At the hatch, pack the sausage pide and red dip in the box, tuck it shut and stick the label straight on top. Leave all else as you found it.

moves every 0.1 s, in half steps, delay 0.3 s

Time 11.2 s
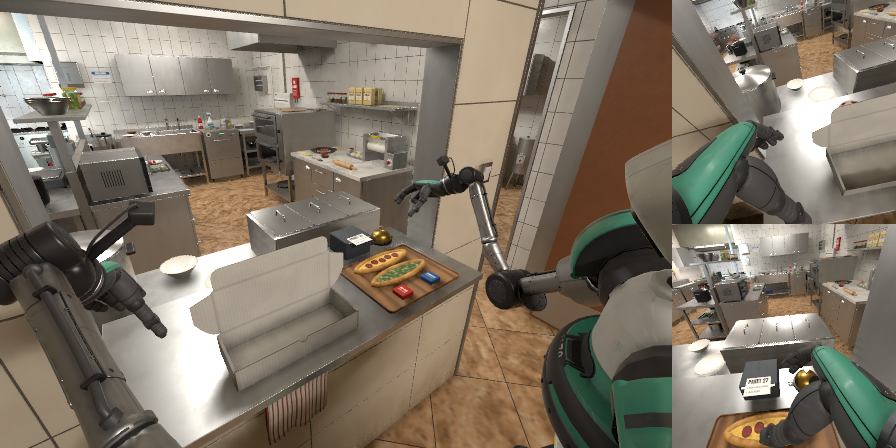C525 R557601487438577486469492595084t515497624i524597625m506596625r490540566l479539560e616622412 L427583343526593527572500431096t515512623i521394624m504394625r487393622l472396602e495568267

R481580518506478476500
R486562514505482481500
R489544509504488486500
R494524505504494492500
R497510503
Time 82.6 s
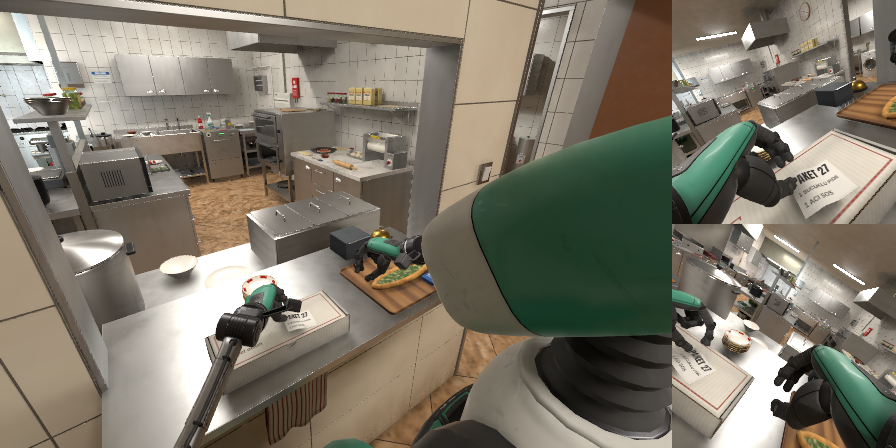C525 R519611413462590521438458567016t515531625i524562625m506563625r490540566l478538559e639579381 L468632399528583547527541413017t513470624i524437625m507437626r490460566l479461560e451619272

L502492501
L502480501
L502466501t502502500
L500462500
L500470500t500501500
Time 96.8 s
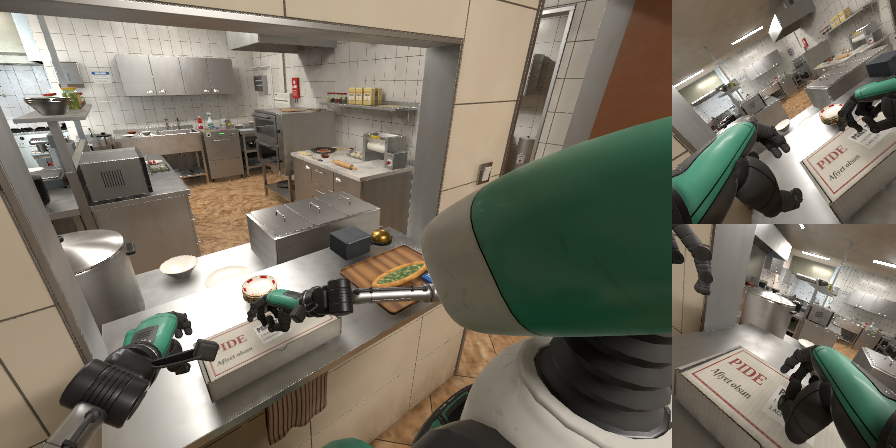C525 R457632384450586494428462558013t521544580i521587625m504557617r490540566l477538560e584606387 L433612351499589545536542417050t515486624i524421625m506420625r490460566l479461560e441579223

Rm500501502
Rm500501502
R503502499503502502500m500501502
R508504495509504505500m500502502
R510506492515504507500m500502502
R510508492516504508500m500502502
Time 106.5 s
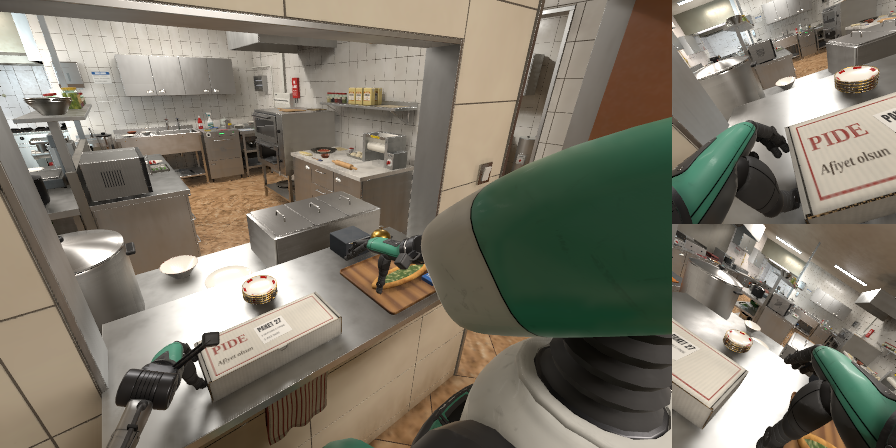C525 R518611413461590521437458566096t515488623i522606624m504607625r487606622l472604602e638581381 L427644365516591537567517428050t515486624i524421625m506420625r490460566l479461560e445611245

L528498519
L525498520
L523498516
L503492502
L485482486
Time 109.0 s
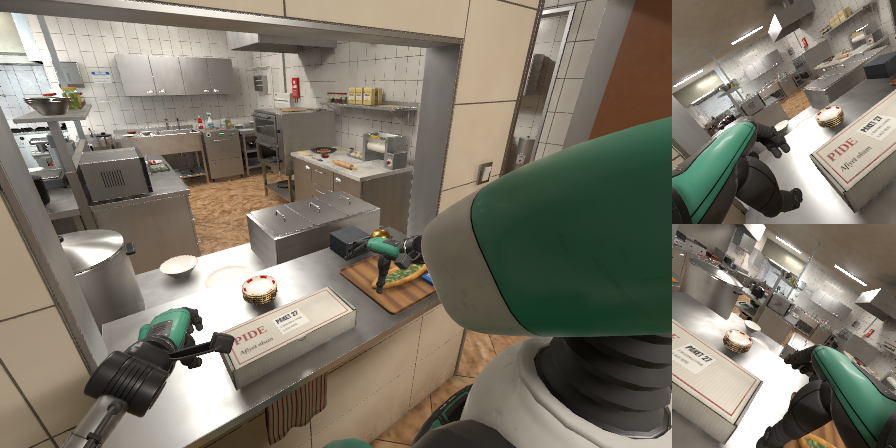C525 R518611413461590521437458566096t515488623i522606624m504607625r487606622l472604602e638581381 L437612354499589545537542417050t515486624i524421625m506420625r490460566l479461560e440586227

hold
hold
hold
hold
hold
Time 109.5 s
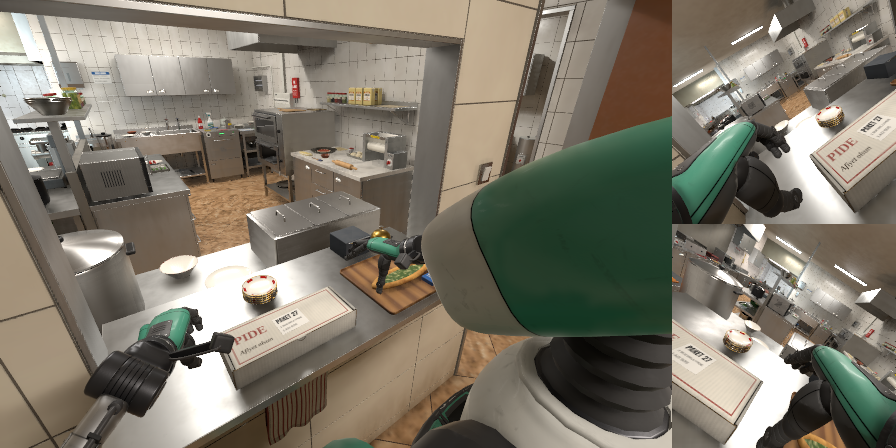C525 R518611413461590521437458566096t515488623i522606624m504607625r487606622l472604602e638581381 L437612354499589545537542417050t515486624i524421625m506420625r490460566l479461560e440586227

done
